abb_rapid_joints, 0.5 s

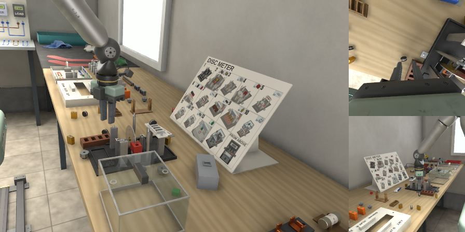R joints 25 19 18 123 -9 39 -28, 442 -68 67, 0 0 -100, 45 -90 0, 26. Torso joints 470. Base. Camera 229 -834 414, 49 79 -38, 87 -49 10
MoveAbsJ [25.1,19.0,17.6,123.3,-9.0,38.9,-27.8], vmax, fine, tool0;
g_MoveTo 26.4;
Set_torso [469.5];
Set_base [0.0,0.0,0.0];

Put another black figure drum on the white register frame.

MoveAbsJ [25.1,20.2,18.7,125.6,-10.9,35.7,-32.6], vmax, fine, tool0;
Set_base [0.0,-0.1,0.0];
